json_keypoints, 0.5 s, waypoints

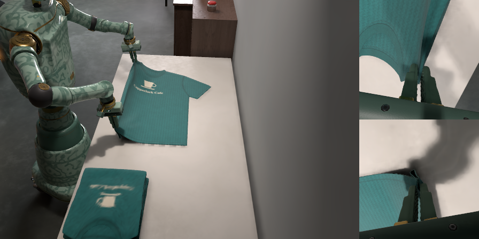R 431 -307 100, 15 0 -99, -99 1 -15, 6. L 438 316 101, 15 1 -99, -99 1 -15, 7. Base. Camera 757 -1540 1168, -1 77 -64, 100 3 2
{"right": {"points": [412.9, -307.0, 218.5, 443.6, -307.5, 101.8, 418.1, -307.3, 98.0]}, "left": {"points": [420.5, 314.8, 220.0, 424.9, 315.8, 99.3, 451.7, 315.6, 103.4]}, "base": [0.0, 0.0, 0.000]}

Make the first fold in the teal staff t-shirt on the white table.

{"right": {"points": [359.3, -306.0, 177.2, 396.9, -307.2, 62.4, 370.1, -307.0, 56.9]}, "left": {"points": [366.3, 315.4, 177.9, 377.7, 316.6, 57.7, 404.6, 316.4, 63.4]}, "base": [0.1, -0.1, 0.001]}
